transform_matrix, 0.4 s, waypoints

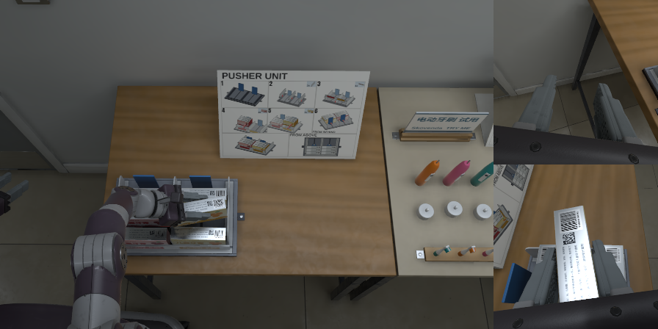R 432 -299 1001, 19 -77 -61, -97 -25 1, 39. L 474 220 977, 74 -27 -61, -34 -94 0, 45. Base. Camera 47 -440 2254, 38 3 -92, 7 -100 0
right matrix: 0.163 -0.968 0.191 0.432 -0.592 -0.251 -0.766 -0.299 0.790 0.012 -0.614 1.001; gripper: 0.039
left matrix: 0.575 -0.345 0.742 0.474 -0.213 -0.939 -0.271 0.220 0.790 -0.003 -0.613 0.977; gripper: 0.045
base: 0.000 0.000 0.000

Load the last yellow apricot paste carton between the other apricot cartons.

right matrix: 0.058 -0.997 0.043 0.417 -0.616 -0.069 -0.785 -0.263 0.786 0.019 -0.618 1.000; gripper: 0.035
left matrix: 0.574 -0.346 0.742 0.474 -0.214 -0.938 -0.272 0.220 0.790 -0.003 -0.613 0.977
